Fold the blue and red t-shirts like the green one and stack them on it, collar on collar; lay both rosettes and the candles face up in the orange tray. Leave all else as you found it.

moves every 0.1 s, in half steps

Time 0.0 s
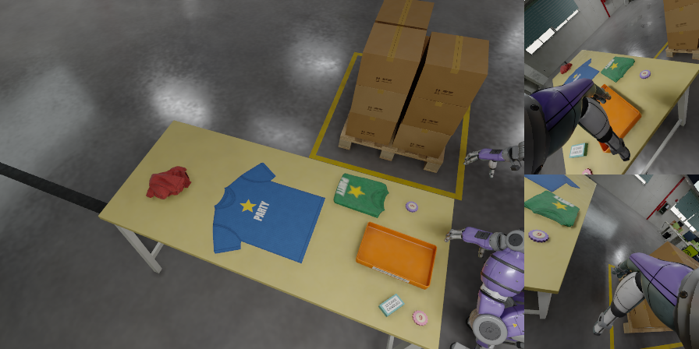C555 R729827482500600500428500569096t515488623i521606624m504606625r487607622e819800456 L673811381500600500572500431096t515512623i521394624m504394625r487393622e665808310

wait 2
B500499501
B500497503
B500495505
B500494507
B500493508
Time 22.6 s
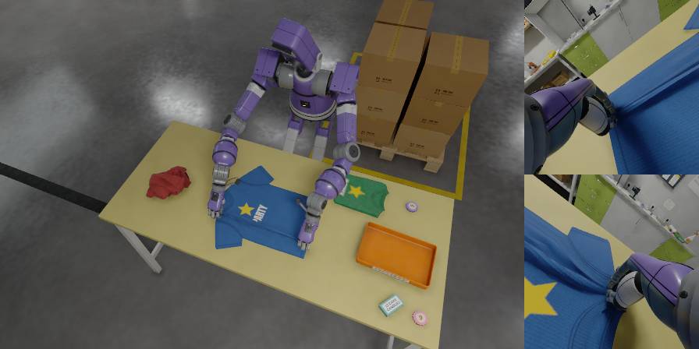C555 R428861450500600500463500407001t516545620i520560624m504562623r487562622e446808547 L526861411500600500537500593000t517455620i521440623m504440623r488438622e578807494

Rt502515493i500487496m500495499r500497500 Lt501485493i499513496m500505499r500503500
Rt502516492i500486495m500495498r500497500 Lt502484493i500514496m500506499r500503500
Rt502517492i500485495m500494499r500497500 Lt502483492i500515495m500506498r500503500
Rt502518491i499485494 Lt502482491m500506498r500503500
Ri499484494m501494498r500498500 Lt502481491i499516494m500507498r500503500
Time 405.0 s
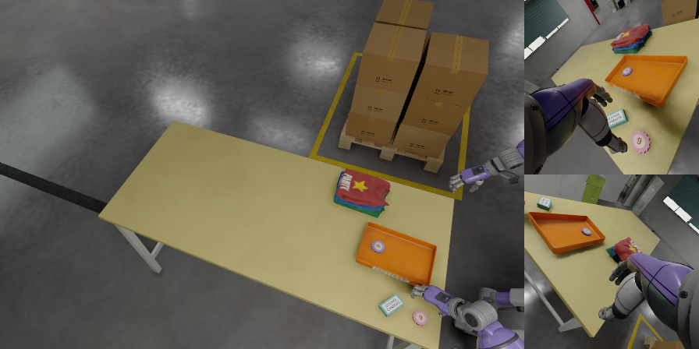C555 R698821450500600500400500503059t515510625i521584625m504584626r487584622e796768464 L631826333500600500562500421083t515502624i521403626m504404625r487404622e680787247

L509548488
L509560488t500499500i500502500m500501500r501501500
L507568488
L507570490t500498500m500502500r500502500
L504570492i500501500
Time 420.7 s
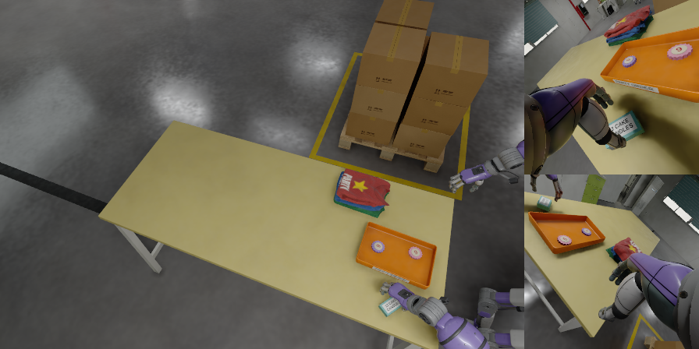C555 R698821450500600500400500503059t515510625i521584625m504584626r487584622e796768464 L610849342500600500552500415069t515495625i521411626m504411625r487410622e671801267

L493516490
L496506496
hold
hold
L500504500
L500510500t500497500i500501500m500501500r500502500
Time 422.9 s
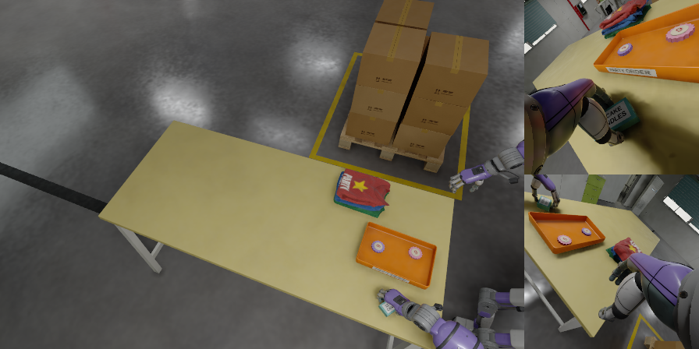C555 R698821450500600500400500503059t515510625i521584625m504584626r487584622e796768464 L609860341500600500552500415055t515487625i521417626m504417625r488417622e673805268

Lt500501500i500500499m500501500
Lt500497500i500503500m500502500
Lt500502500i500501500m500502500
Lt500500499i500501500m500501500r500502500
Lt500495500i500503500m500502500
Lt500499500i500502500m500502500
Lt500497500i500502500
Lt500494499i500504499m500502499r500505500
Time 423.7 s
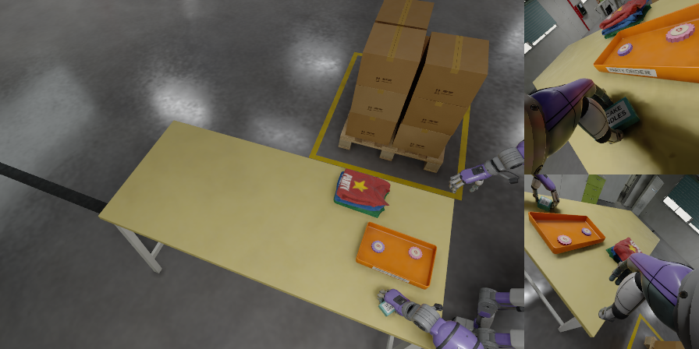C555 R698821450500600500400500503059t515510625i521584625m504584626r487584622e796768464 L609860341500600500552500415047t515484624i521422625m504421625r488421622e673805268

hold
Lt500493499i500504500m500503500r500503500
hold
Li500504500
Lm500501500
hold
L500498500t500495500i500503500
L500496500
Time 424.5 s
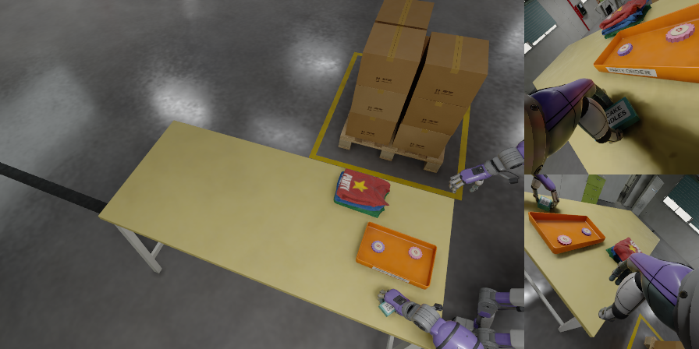C555 R698821450500600500400500503059t515510625i521584625m504584626r487584622e796768464 L609860341500600500552500415045t515483624i521423625m504423625r487423622e673805268

L500492500
L500486500t500496500i500502500
L500484500t499497500i500501500r500501499
L500484498t499498500m500500499e494486496
L500486498
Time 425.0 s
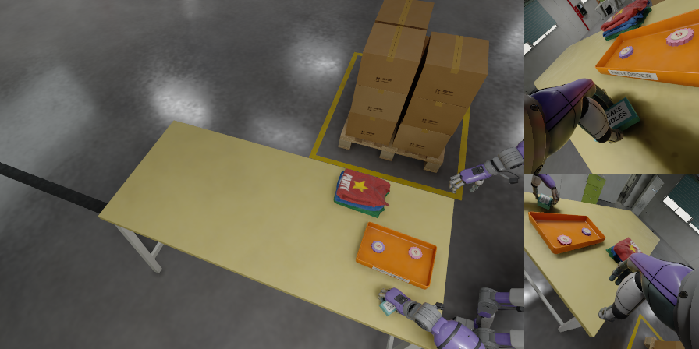C555 R698821450500600500400500503059t515510625i521584625m504584626r487584622e796768464 L609857341500600500552500415045t515484625i521423626m504423625r487424621e672803268

L498488500t500498499r500499500
L500494502
Lt500496499
Lt500493499i500503499m500501500r500501500
Lt500493499m500502500
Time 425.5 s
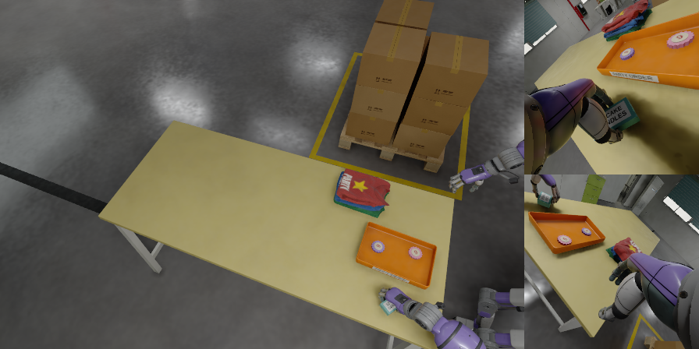C555 R698821450500600500400500503059t515510625i521584625m504584626r487584622e796768464 L609855341500600500552500415045t515483624i521423626m504422625r487422621e672802267

Lt500493499i500504499
L500496500
L500486500m500502500
L502472504
L504462508
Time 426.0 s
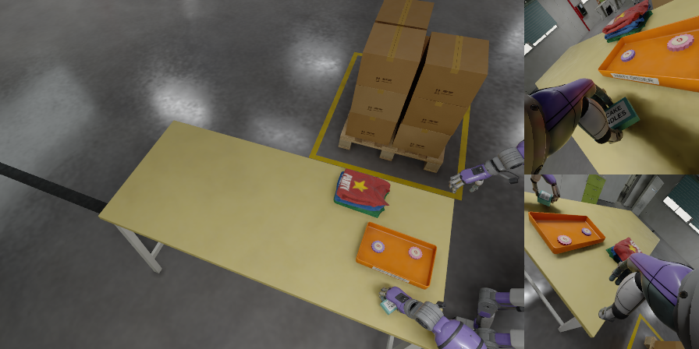C555 R698821450500600500400500503059t515510625i521584625m504584626r487584622e796768464 L609853341500600500552500415044t515482624i521423625m504423625r487423622e672801267

L505458514
L507460522
L510468531500498500500
L514474539500496500500
L516482543500494500500
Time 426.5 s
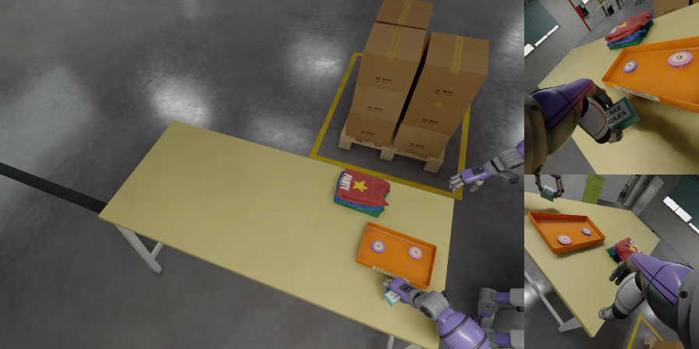C555 R698821450500600500400500503059t515510625i521584625m504584626r487584622e796768464 L611843348500600500553500415044t515482624i521423625m504423625r487423622e669799269

L515488545500494500500
L515492545500494500500
L515496545500496500500
L515498547500496500500
L515500545500496500500
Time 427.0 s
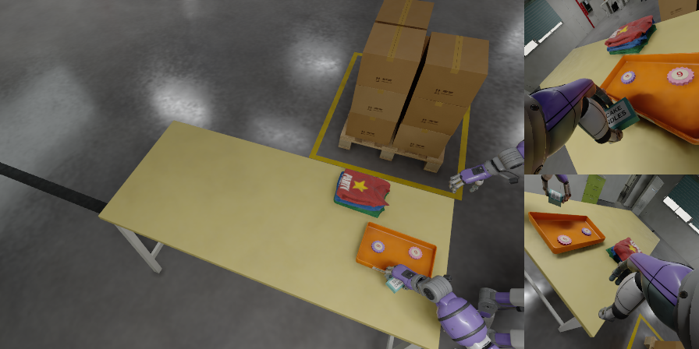C555 R698821450500600500400500503059t515510625i521584625m504584626r487584622e796768464 L615841360500600500557500418044t515482624i521423625m504423625r487423622e667801276

L517502547500494500500
L517502547
L515502545500496500500
L513502545500496500500e492500534
L515502547500496500500
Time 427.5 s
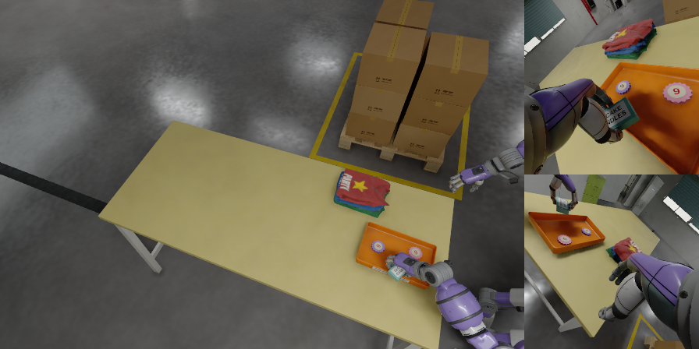C555 R698821450500600500400500503059t515510625i521584625m504584626r487584622e796768464 L619842372500600500561500421044t515482624i521423625m504423625r487423622e665803285

L515502547500496500500
L515506545500494500500
L514508543500494500500
L514516541500494500500
L512524541
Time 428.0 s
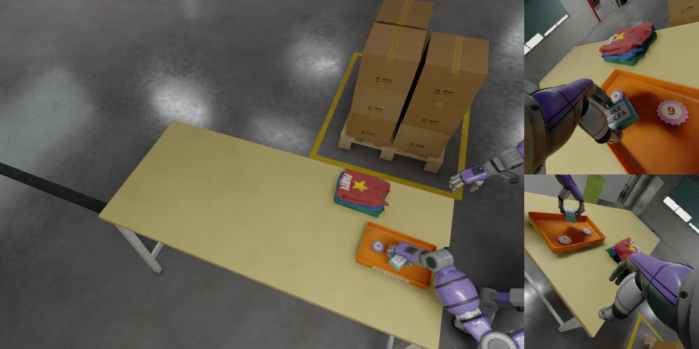C555 R698821450500600500400500503059t515510625i521584625m504584626r487584622e796768464 L623844383500600500565499424044t515482624i521423625m504423625r487423622e665805295

L508532531500496502500
L505540516
L502542504
L500532502
L500520500
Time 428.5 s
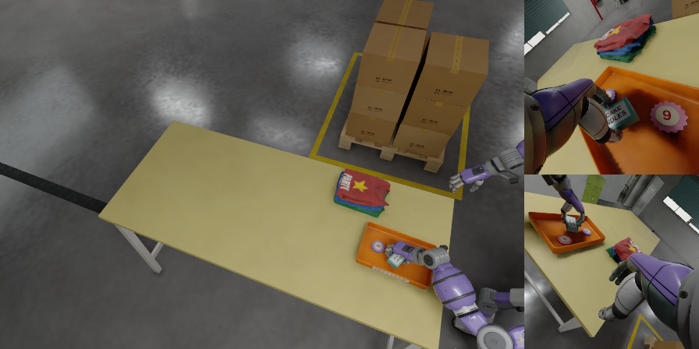C555 R698821450500600500400500503059t515510625i521584625m504584626r487584622e796768464 L624853388500600499566500425044t515482624i521423625m504423625r487423622e667809299

L502510500
L500502500
hold
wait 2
L500502500
L500504500
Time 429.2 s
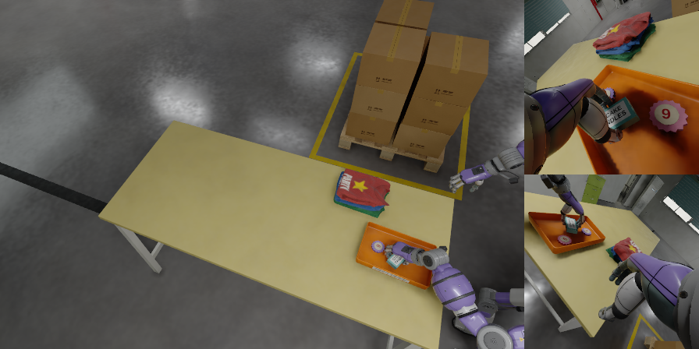C555 R698821450500600500400500503059t515510625i521584625m504584626r487584622e796768464 L624855388500600500566500425044t515482624i521423625m504423625r487423622e667810299

L500508500
L500510500
L500512500
L500514500
L502512500
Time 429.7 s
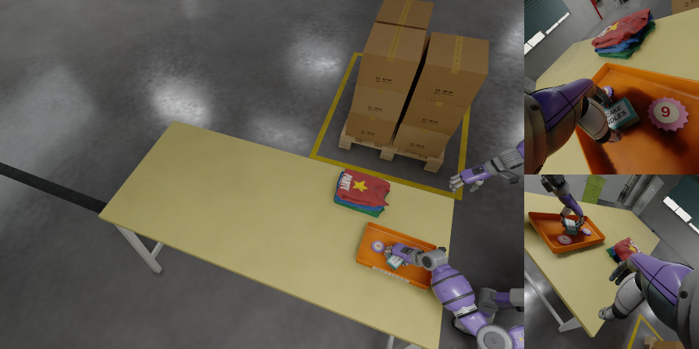C555 R698821450500600500400500503059t515510625i521584625m504584626r487584622e796768464 L624857388500600500566500425044t515482624i521423625m504423625r487423622e668811300

L502510500
L500508502
L500508500t500495500i500502500
L500504500t500498500i500501500m500501500
Lt500501500i500499500m500499500r500499500
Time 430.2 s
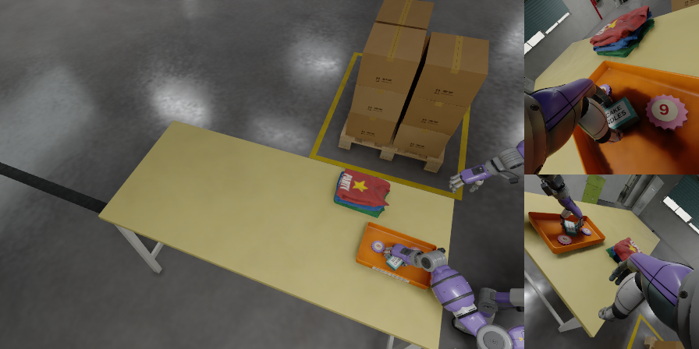C555 R698821450500600500400500503059t515510625i521584625m504584626r487584622e796768464 L625859388500600500566500425045t515483624i521423625m504423625r487423622e668811300

Lt500501500i500499500m500498500r500498500
Lt500502500i500498500m500498500r500497500
Lt500502500i500497500m500497500r500497500
Lt500503500i500497500r500497500
Lt500503500
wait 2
Lt500502500i500498500m500498500r500498500
Lt500503500i500497500m500497500r500497500
hold
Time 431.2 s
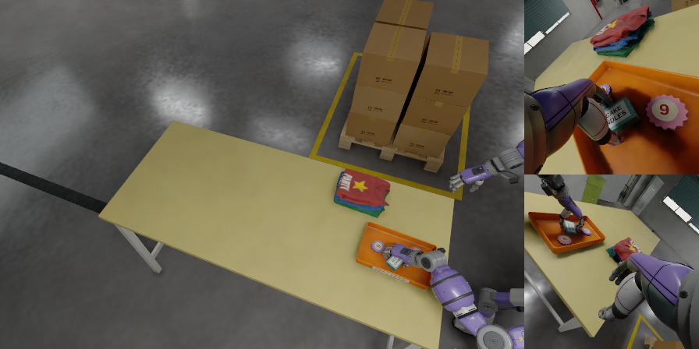C555 R698821450500600500400500503059t515510625i521584625m504584626r487584622e796768464 L624859388500600500566500425058t515490624i521417625m504417625r487416621e668811300

hold
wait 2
Rt500498500i500502500m500502500r500502500 L500486500i500499500m500499500
Rt500497500m500503500r500503500 L500472500t500502500i500498500m500498500r500498500
Rt500496500i500504500m500504500r500504500 L500456500
Rr500502500 L500450498t500502500i500498500m500498500r500498500e484476493
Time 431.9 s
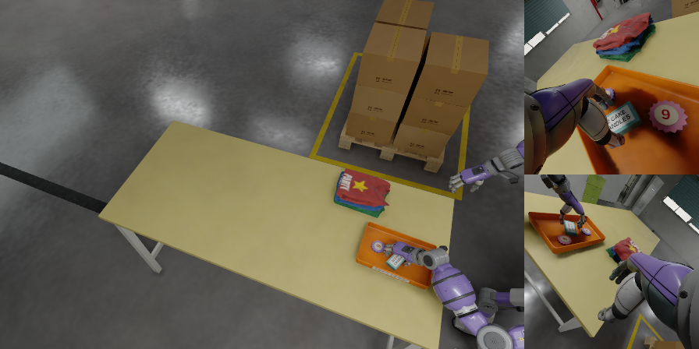C555 R698821450500600500400500503066t514507625i521587625m504587626r487588622e796768464 L625853388500600500566500425062t515492624i521414625m504414625r487414621e667810299

Rt500496500i500504500m500504500r500504500 L500448494t500503500i500497500m500497500r500497500
Rr500503500 L503452488500498498500i500498500r500498500
Rt501495500i500504500m500504500r500505500 L503454484t500505500i500496500m500496500r500496500
Rt501497500r500503500 L503458478500498500500t500502500i500498500m500498500r500498500
Rt500495500i500505500m500504500r500504500 L504458470500498500500t500505500i500495500m500495500r500495500
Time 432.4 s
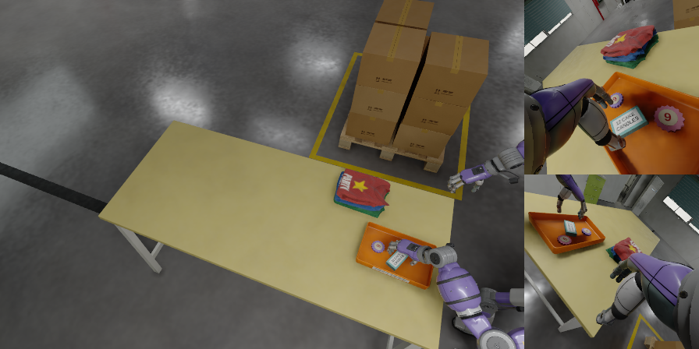C555 R698821450500600500400500503076t515501625i521592625m504592626r487593622e796768464 L625841384500600500567500426071t514496624i521410625m504410625r487409622e664805296

Rt500497500 L504458460500496500500t501502500i500498500m500498500r500498500
Rt500496500i499504500m500504500r500504500 L505460452500496498500t501505500i500495500m500495500r500495500
Rt500497500m500504500r500503500 L505466446500496498500t500502500i500498500m500498500r500498500
Ri500502500r500503500 L505470440500494500500t500504500i500496500m500496500r500496500
Rt500497500i500502500m500503500r500503500 L508474438i500498500
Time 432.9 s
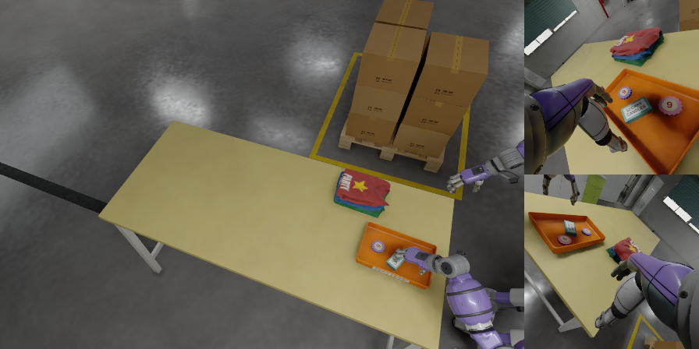C555 R698821450500600500400500503087t515496625i521598625m504598626r487598622e796768464 L627831370500600501570501429083t515502624i521404625m504404625r487404622e665801284

Rt500498500 L508474438498496500500t500504500i500497500m500497500r500497500
Rt500498500i500503500m500503500r500502500 L510478438498496498500t500502500e511478445
Ri500502500 L512482437500496498500t500503500i500497500m500497500r500497500
Rt500498500i500502500m500502500r500503500 L514484437
L514486439500498500500t500503500i500497500m500497500r500497500
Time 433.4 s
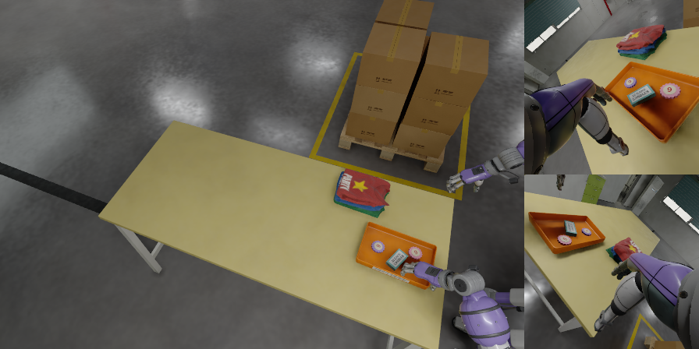C555 R698821450500600500400500503095t515492624i521602625m503601626r487602622e796768464 L629826354500600501572501431091t515506624i521400625m504400625r487400622e669797269

Rt500498500i500502500m501502500r500503500 L516484437498496500500
L518486437t500502500i500498500m500497500r500497500
Rt500498499i500502499m500503499r500502500 L518486435t500502499i500498499m500497500r500497500
L520488437500498498500m500497500
Rt500498500i500503499m500502500r500502500 L522490439t500502499i500498499r501498500
